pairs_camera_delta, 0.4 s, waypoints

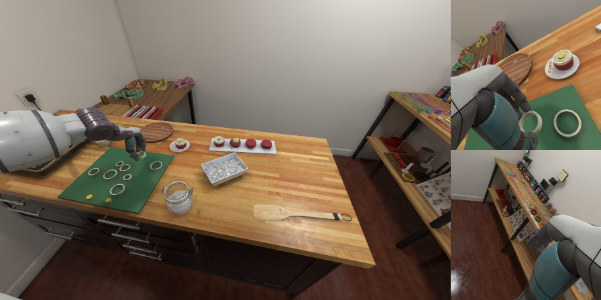R 644 67 254, 0 75 66, 85 -35 40, 119, tips 21 -14 152, 30 130 154, 6 130 155. L -394 12 791, 1 76 65, -1 65 -76, 35, tips 21 -29 153, 29 -88 155, 6 -82 154. Base. Head 12 41. Camera 1526, 0 -75 -66

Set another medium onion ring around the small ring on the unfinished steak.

R: position x=+0 y=-1 z=+2 rotation rx=-0.1 ry=+0.0 rz=+0.0 thumb thumb_x=+0 thumb_y=+0 thumb_z=+0 | L: position x=+146 y=-39 z=+39 rotation rx=-3.4 ry=+4.3 rz=+1.7 grip=-15 thumb thumb_x=+0 thumb_y=-4 thumb_z=-1 index index_x=+0 index_y=+3 index_z=+0 middle middle_x=+0 middle_y=+1 middle_z=+0 | base forward=+0 left=+0 turn_left=+0.0
